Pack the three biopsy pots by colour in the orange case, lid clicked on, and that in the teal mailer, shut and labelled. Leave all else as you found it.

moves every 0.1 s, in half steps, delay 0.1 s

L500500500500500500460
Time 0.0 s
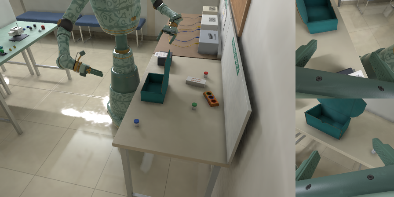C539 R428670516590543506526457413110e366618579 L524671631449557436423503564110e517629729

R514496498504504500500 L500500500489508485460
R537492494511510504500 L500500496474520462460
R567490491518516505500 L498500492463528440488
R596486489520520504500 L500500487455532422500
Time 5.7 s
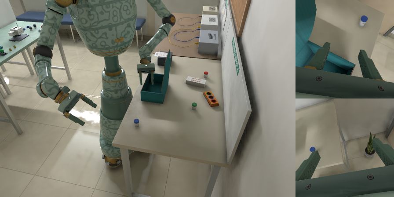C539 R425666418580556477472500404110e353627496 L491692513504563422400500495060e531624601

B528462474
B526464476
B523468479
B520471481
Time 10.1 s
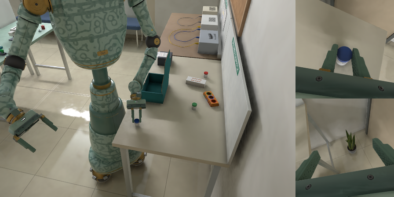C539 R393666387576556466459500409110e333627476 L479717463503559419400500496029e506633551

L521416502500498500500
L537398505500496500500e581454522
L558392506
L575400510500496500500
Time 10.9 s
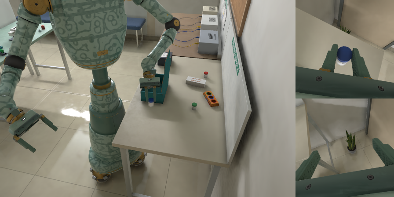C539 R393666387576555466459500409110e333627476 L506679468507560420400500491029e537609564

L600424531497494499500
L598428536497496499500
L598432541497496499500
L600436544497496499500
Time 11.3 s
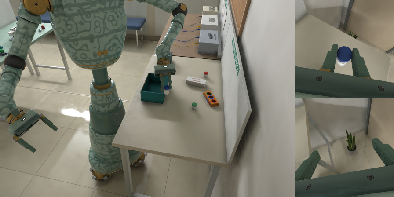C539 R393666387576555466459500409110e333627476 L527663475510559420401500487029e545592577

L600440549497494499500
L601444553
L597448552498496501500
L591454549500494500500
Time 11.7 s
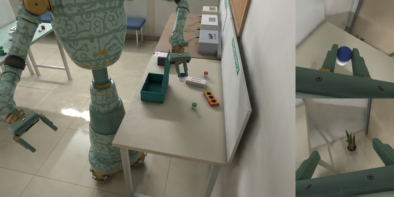C539 R393666387576555466459500409110e333627476 L548651486513558419401500484029e546577590

L568466537500494500500
L547478525
L524488513500498500500
hold
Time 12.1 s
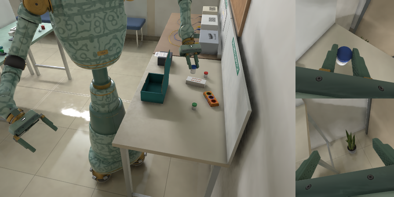C539 R393666387576556466459500409110e333627476 L559646492515558420402500481029e545571595

L500500500
hold
hold
R500506500e492500497 L500506500e500506500
R500516500e481502493 L498516501e500518500
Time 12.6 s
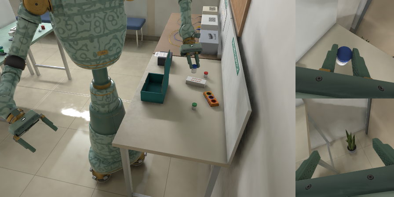C539 R393666387576556466459500409110e333627475 L559646492515558420402500481029e545572595

R498528501e476512491 L498528501e500528500
R498536501e479522492 L500538500e500538500
R500546500e483528492 L500546500e502546499
R500554500e487530491 L498556501e501550497
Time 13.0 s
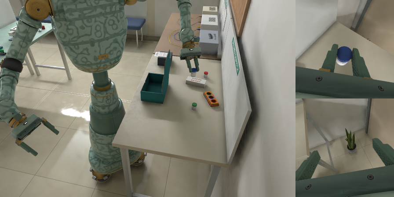C539 R393674387576556466459500409110e329631474 L559655492515558420402500481029e546579595

R501554502e490532492 L500552500e501548497
R500542500e490532493 L500542500e502542499
R500538500e491534495 L501538502e500538500
R498540501e491534495 L501540502e502540499
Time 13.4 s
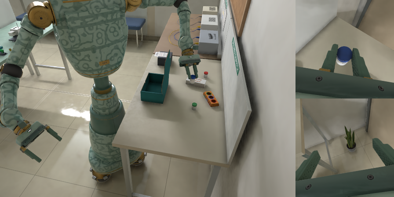C539 R393684387576556466459500409110e326638472 L559665492515558420402500481029e546589594

R498542501e491534495 L500542500e501542497
R500542500e493534494 L499542498e501540497
R500542500e493534494 L498540501e502538499
R500540500e493534494 L498540501e502538499
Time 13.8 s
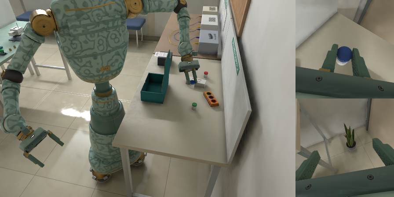C539 R393694387576556466459500409110e325645471 L559674492515558420402500481029e546598594

R501540502e493534494 L500542500e501538497
R501540502e493534494 L500542500e503540497
R500540500e493534494 L500538500e502538499
R498540501e493534494 L500538500e502536499
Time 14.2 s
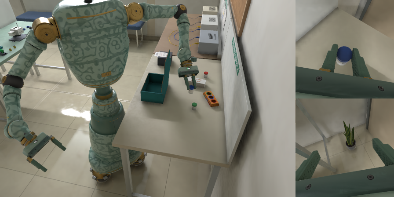C539 R393703387576556466459500409110e323652470 L559683492515558420402500481029e547606593

R498540501e493532494 L500540500e503536497
R500538500e492530493 L500538500e503534497
R500538500e492530493 L498538501e503534497
R500534500e490528492 L500534500e504532498
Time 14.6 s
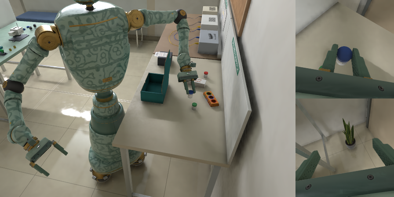C539 R393711387576556466459500409110e322659468 L559691492515558420402500481029e547614593

R498524501e485522491 L500524500e502524499
R498512501e488508492 L500512500
R500502500
hold
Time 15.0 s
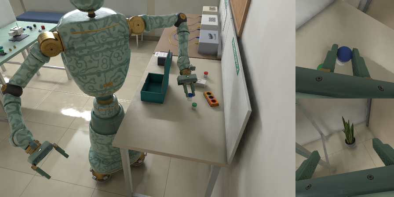C539 R393714387576556466459500409110e319661467 L559694492515558420402500481029e548617592

hold
hold
hold
L499474503500498500500
L503450505500496500500
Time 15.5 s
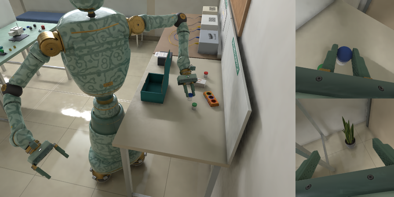C539 R393714387576556466459500409110e320661467 L559694492515558420402500481029e547615593

L510444517499490498500
L519458531497482499500
L533490553497472499500
L544524572498466501500e491480513
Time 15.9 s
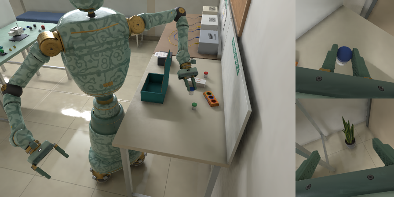C539 R393714387576556466459500409110e320661467 L562684497524557421404500471029e545606597

L554546583500462500500
L560556591503458501500
L558548601503456503500
L552538608503456503500
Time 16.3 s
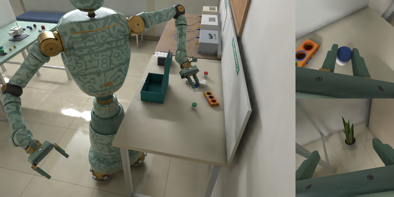C539 R393714387576556466459500409110e320661467 L574694515545558432416500445029e544605599

L548534595503462501500
L543536570503468501500
L538534535503476501500
L532526507500484500500
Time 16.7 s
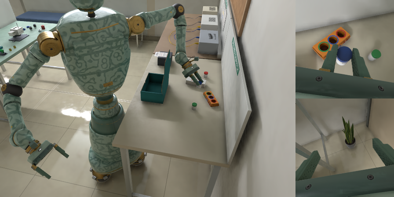C539 R393714387576556466459500409110e320661467 L583701533560559446433500426029e544607599

L521514497
L505504497500498500500
hold
hold
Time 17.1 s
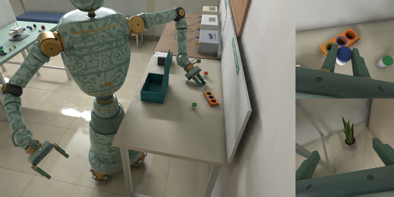C539 R393714387576556466459500409110e320661467 L587704532562559449437500423029e545609598

L514502491
L531508481
L544514471
L552516465
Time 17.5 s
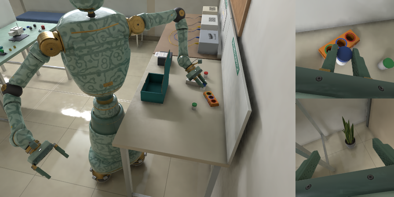C539 R393714387576556466459500409110e320661467 L591705530562559449436500423029e546613596

L552520465
L547522468
L530526480
L514528491
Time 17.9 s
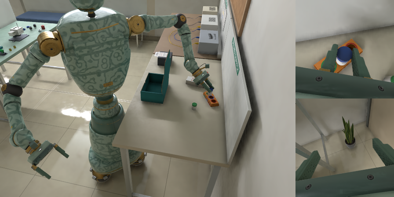C539 R393714387576556466459500409110e320661467 L602710522562559449436500423029e548621591

L504528498
L500526500
L498524501
L498522501
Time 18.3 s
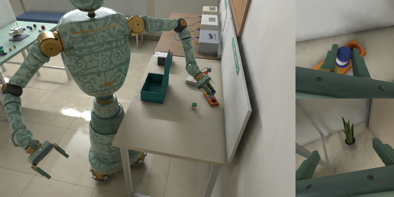C539 R393714387576556466459500409110e320661467 L603716522562559449436500423029e548626589

hold
L500504500
hold
hold
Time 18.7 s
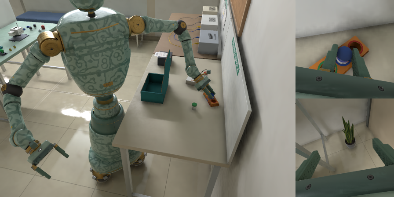C539 R393714387576556466459500409110e320661467 L602718522562559449437500423029e548628589

L495498503
L488498503
L482498504
L480500505
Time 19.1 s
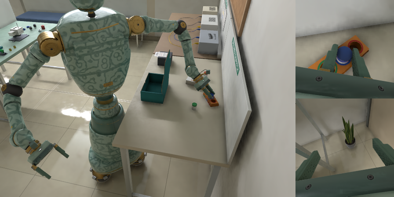C539 R393714387576556466459500409110e320661467 L601718522562559449437500423029e548627589

L482500504
L486500504
hold
L498498501
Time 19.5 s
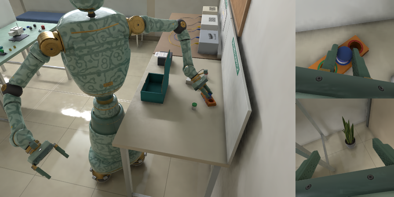C539 R393714387576556466459500409110e320661467 L598718523562559449437500423029e548626590

hold
hold
L500498500500500500510
hold
hold
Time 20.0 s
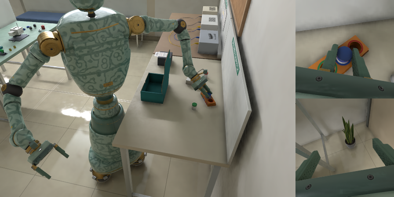C539 R393714387576556466459500409110e320661467 L598718523562559449437500423039e548626590

hold
L498496501500500500521
L492478506
L481456511500502500500
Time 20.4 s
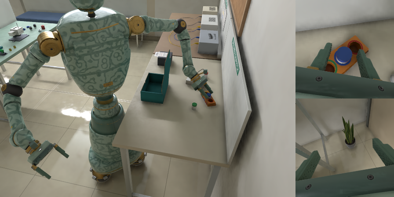C539 R393715387576556466459500409110e320661467 L597717523562559449437500423060e547624591

L466438511500510500500
L453436504500518500500
L440464484500528500500
L429494465498536501500
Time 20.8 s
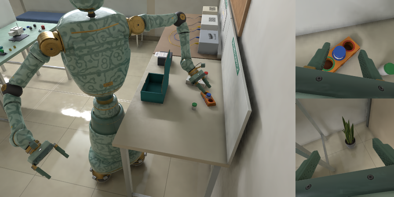C539 R393714387576556466459500409110e320661467 L589705524558559444430500429060e546613596

L415498460498544501500
L405490465497546499500
L412494468497540499500
L431508466497532499500
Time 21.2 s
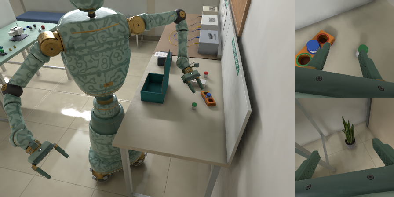C539 R393714387576556466459500409110e320661467 L571704517538558428412500453060e546612596

L464522464498522501500
L489528467500514500500
L497520479
L498506492
